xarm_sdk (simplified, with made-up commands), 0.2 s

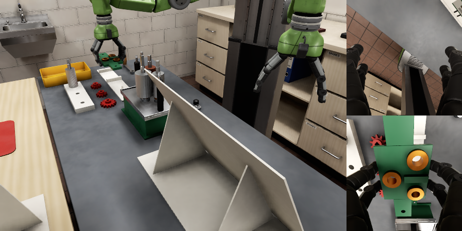R 466 -394 975, 0 1 -100, -94 33 0, 73, tips 18 -45 146, 18 44 147, -18 44 147, -18 -45 146. L 456 335 1060, 0 0 -100, 32 -95 0, 126, tips 18 74 147, 18 -74 147, -18 -74 147, -18 74 147. Base. Camera 1089 503 1345, -64 -56 -52, -65 76 -1
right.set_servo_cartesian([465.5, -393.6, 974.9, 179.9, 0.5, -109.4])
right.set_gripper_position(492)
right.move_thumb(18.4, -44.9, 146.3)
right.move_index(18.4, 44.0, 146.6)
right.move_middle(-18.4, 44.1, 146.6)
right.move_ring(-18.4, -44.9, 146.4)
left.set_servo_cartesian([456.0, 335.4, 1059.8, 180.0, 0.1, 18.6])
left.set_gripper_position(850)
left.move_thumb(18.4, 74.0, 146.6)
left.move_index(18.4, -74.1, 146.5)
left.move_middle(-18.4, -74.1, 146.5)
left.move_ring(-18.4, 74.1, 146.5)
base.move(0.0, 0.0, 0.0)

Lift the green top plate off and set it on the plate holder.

right.set_servo_cartesian([445.4, -434.4, 948.0, 180.0, 0.2, -109.5])
right.set_gripper_position(391)
right.move_thumb(18.4, -9.5, 137.8)
right.move_index(18.4, -6.3, 128.9)
right.move_middle(-18.4, -7.2, 128.8)
right.move_ring(-18.4, 5.7, 129.9)
left.set_servo_cartesian([455.9, 335.4, 1059.9, 180.0, 0.1, 18.6])
base.move(-0.2, 0.2, 0.0)
